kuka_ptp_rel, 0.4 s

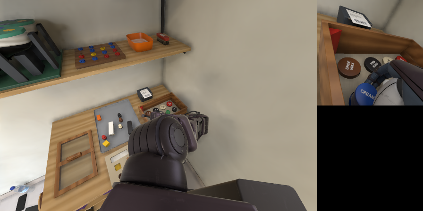R joints -43 34 25 93 4 -54 106, 160 -552 48, 23 -3 -97, -17 -99 -1, 36, tips 13 13 105, 20 61 105, 5 61 105, -8 36 47, -18 35 42. Torso joints 895. Base. Head -83 49. Camera 58 -81 754, 8 -65 -75, -99 -12 0

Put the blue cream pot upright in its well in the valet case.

PTP_REL {A1 1.81, A2 -0.65, A3 -1.07, A4 -2.79, A5 -1.15, A6 1.70, A7 -0.08}
GRIP(21.5)
SET_thumb({thumb_x -0.5, thumb_y -10.2, thumb_z 2.0})
SET_index({index_x 0.7, index_y 4.6, index_z 1.2})
SET_middle({middle_x 0.0, middle_y 5.7, middle_z 2.5})
